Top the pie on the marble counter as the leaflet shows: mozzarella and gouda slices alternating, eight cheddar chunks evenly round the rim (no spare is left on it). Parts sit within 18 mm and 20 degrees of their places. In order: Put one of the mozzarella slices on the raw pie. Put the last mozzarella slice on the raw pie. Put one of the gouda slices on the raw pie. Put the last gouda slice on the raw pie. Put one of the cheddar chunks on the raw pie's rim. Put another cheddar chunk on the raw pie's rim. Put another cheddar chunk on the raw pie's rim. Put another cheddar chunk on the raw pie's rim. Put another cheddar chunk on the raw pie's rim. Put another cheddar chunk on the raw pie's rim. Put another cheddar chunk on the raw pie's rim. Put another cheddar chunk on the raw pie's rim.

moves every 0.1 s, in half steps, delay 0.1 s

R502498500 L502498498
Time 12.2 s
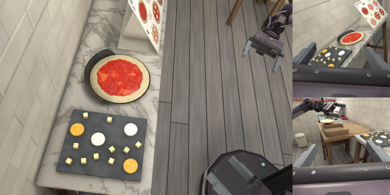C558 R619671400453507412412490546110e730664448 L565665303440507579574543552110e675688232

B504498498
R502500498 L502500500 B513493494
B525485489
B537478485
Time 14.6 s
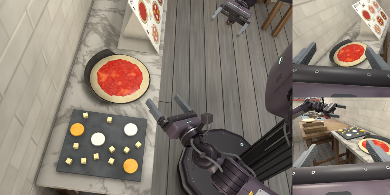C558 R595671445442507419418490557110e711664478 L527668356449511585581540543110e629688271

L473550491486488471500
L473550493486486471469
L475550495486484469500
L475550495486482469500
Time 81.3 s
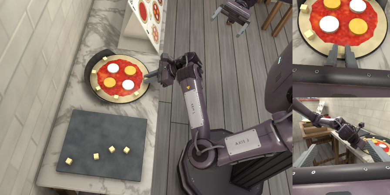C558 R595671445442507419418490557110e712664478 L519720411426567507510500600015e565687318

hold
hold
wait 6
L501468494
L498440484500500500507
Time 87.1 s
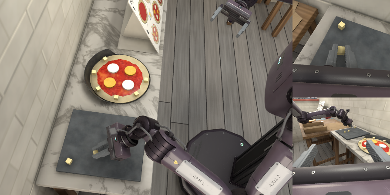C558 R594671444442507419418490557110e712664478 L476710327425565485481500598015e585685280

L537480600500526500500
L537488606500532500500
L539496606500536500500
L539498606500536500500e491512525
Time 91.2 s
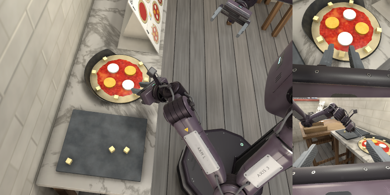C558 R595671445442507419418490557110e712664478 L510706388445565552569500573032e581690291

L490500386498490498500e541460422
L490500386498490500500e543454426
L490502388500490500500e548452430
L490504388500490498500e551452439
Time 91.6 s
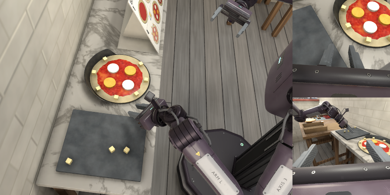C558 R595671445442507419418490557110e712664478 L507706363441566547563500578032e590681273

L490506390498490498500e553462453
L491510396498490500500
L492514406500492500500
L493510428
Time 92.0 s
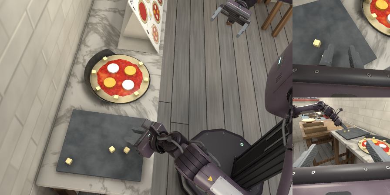C558 R595671444442507419418490557110e712664478 L505708340439567543557500582032e602673262

L496508450
L499506474
hold
hold
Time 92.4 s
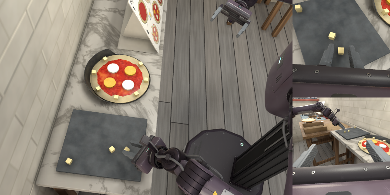C558 R594671444442507419418490557110e712664478 L504710331439567542556500583032e609673260

L502498500
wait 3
L502498502
hold
hold
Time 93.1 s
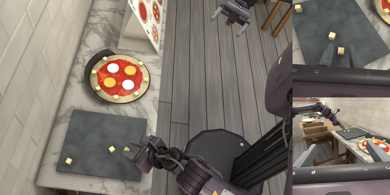C558 R594671444442507419418490557110e712664478 L504710331438567542556500583032e609673260

hold
L497522504
L491544509500500500486
L491540509
L497526504
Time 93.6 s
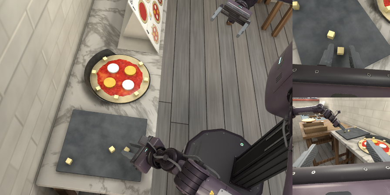C558 R595671444442507419418490557110e712664478 L503715332439567542556500583032e608674261

L500512500
hold
hold
L502498500500500500494
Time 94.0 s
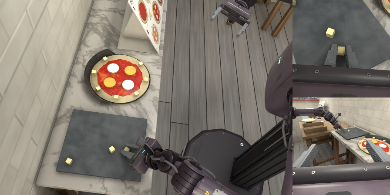C558 R594671444442507419418490557110e712664478 L502719333439567542556500583018e607675261

hold
L502494500
L502468500
L502448500500500500496
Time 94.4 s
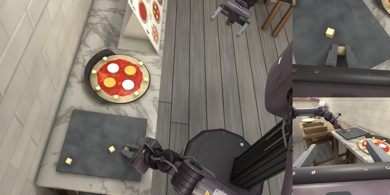C558 R594671444442507419418490557110e712664478 L502718333439567542556500583015e607674261

L502460500
hold
hold
hold
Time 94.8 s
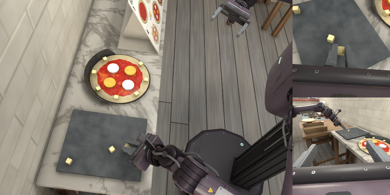C558 R595671445442507419418490557110e712664478 L502711333439567542556500583015e606672260

L500488530500502502500e479502507
L498476565500506502500e453498512
L495476589500514500500e432498520
L495482603500524500500e426510535
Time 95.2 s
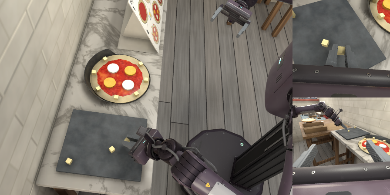C558 R595671444442507419418490557110e712664478 L501709340439566543558500582015e601672262

L495488609500528500500e430528551
L498494611502528500500e435538564
L498498611502528502500e438538572
L496498611500528502500e439532578
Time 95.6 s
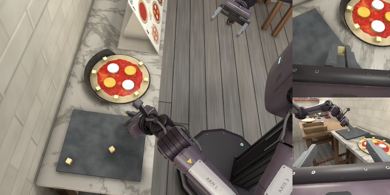C558 R594671445442507419418490557110e712664478 L500707363448567554572500569015e585677272

L496498611500528500500e442524582
L495496609502528500500e444516585
L497496609502528502500e448510585
L497498609500528502500e449502589
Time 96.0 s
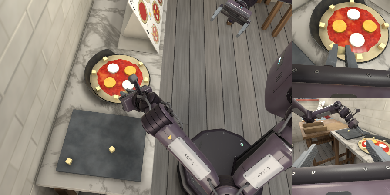C558 R594671445442507419418490557110e712664478 L498707388461566564585500553015e573682290

L495498607500528500500e451492591
L495498605502528500500e455484592
L495498605502526500500e459476596
L497500605500526500500e462468599
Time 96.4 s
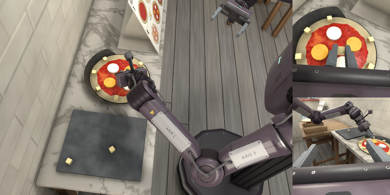C558 R594671445442507419418490557110e712664478 L497707413475566571594500533015e562681310

L497510603500526502500
L496524595502522502500
L497538571502514500500
L497548545500506500500
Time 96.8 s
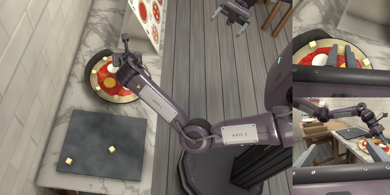C558 R595671445442507419418490557110e712664478 L496710436490565575599500514015e555673331

L498546520
L499536506500500500510
L502518500
hold
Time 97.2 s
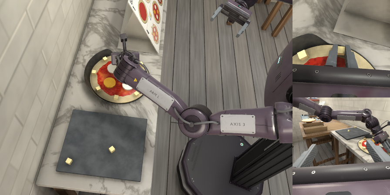C558 R595671445442507419418490557110e712664477 L495719443492566575599500511015e555671340

hold
hold
hold
hold
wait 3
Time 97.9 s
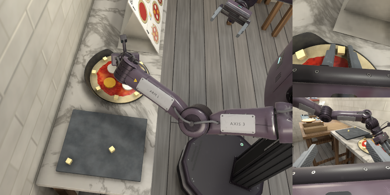C558 R595671445442507419418490557110e712664477 L495720443492566575599500511025e556671340

L501498496
hold
L501498496
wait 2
L503464492
L506430483502498502540
L515418462502490502540
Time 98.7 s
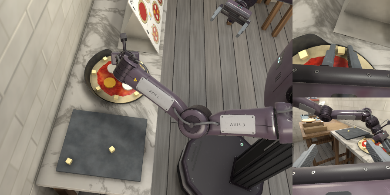C558 R594671445442507419418490557110e712664478 L495715442492565575599500511025e555671339

L529426438500482500540e512532432
L535434421502478500540
L540448412502476500540
L543458408500474498540
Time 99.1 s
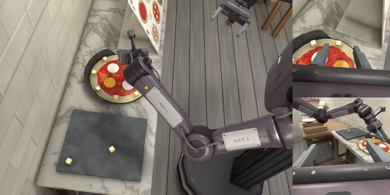C558 R595671445442507419418490557110e712664477 L501700428481565574597501525061e557677323

L543460406502474498540
L541462410502476500528
L540466416500480500500e526508436
L532474434500486500500
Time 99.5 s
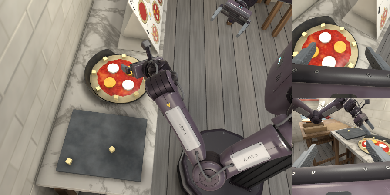C558 R595671445442507419418490557110e712664478 L510691409467564569590501543110e564681305

L522482453
L511490474500498498500
hold
hold
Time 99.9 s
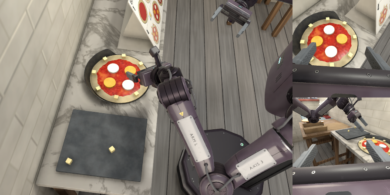C558 R595671445442507419418490557110e712664478 L514688400464564567588500547110e567681296

hold
hold
hold
hold
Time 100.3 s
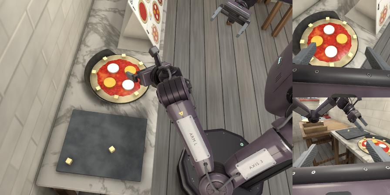C558 R595671445442507419418490557110e712664478 L514688400464565567588500547110e567681296

hold
hold
hold
hold
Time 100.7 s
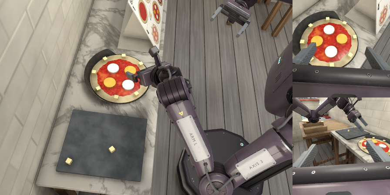C558 R595671445442507419418490557110e712664478 L514688400464565567588500547110e567681296

done
